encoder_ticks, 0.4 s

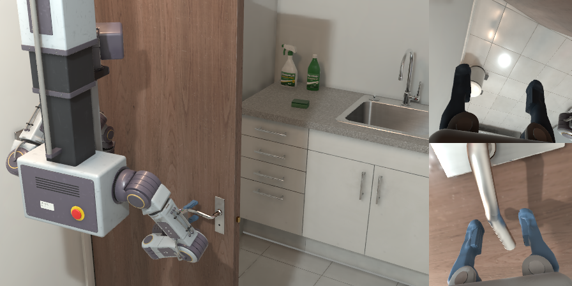R joints 21 32 98 100 -85 25 -72, 429 -201 1021, 98 -20 0, -1 -3 -100, 46. L joints 141 -2 13 105 8 -36 7, 403 156 1104, 0 0 -100, 0 -100 0, 72. Torso joints 627. Base. Camera -1412 -1106 2184, 84 37 -40, 41 -91 0
2286,2418,3162,3182,1083,2333,1234,46,3651,2022,2197,3241,2140,1636,2126,72,627,0,0,2048

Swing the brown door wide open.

2229,2414,3199,3222,1084,2295,1193,46,3651,2023,2197,3242,2140,1637,2126,72,627,0,0,2048
